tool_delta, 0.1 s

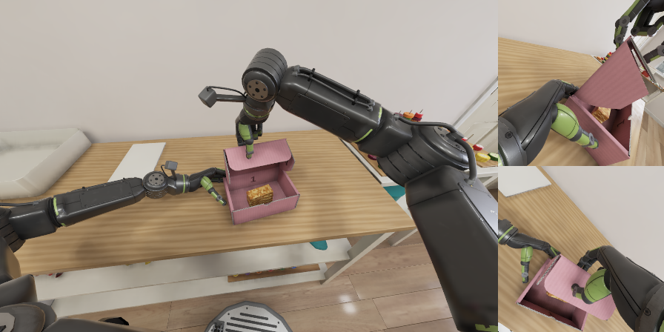R -6 294 377, 5 98 -17, -28 18 94, 34, tips 15 25 123, 23 74 125, 6 74 124, -10 40 63, -21 40 57. L -63 440 359, 86 42 -28, -30 0 -95, 96, tips 15 12 123, 21 -106 124, 4 -106 126, -13 -107 122, -28 -104 103. Base. Head 8 43. Camera 499, 0 68 73, 100 0 0

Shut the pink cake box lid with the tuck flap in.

R499495512490500501513t500490502i500504501m500503502r500500503l500500503 L500500500500500500499t500500501i500500500m500500500r500500500l500499499 E500500
